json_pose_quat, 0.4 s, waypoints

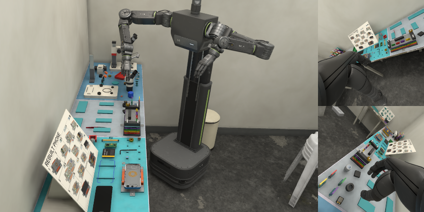R 463 -203 201, 2 -2 -100, 69 73 -1, 40, tips 12 13 104, 20 65 105, 5 66 105, -8 34 56, -18 33 50. L 386 322 387, 0 0 -100, -97 26 0, 81, tips 13 10 103, 18 -89 104, 3 -90 105, -11 -90 102, -24 -88 86. Base. Camera 1742 1116 1016, -68 -55 -48, -66 75 7
{"right": {"position": [0.463, -0.203, 0.201], "rotation": [0.012, 0.369, 0.929, -0.008], "gripper": 0.040, "thumb": [0.012, 0.013, 0.104], "index": [0.020, 0.065, 0.105], "middle": [0.005, 0.066, 0.105], "ring": [-0.008, 0.034, 0.056], "little": [-0.018, 0.033, 0.050]}, "left": {"position": [0.386, 0.322, 0.387], "rotation": [0.001, 0.610, -0.792, 0.000], "gripper": 0.081, "thumb": [0.013, 0.010, 0.103], "index": [0.018, -0.089, 0.104], "middle": [0.003, -0.090, 0.105], "ring": [-0.011, -0.090, 0.102], "little": [-0.024, -0.088, 0.086]}, "base": [0.000, 0.000, 0.000]}

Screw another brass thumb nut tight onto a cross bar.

{"right": {"position": [0.396, -0.283, 0.201], "rotation": [0.020, 0.146, 0.989, -0.001], "little": [-0.017, 0.033, 0.050]}, "left": {"position": [0.387, 0.322, 0.387], "rotation": [0.001, 0.610, -0.792, -0.001]}}
